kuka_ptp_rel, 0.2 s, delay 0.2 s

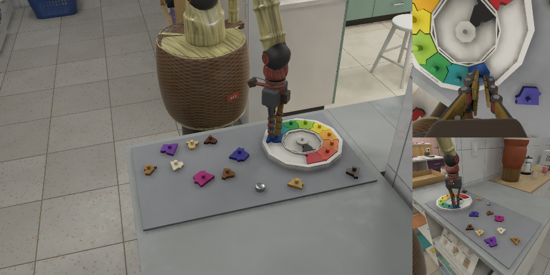R joints 9 17 39 100 0 24 -31, 512 -73 53, 0 0 -100, 39 -92 0, 10. Torso joints 316. Base. Camera 1355 -892 922, -67 44 -60, 58 81 -6

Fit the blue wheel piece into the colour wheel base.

GRIP(21.9)
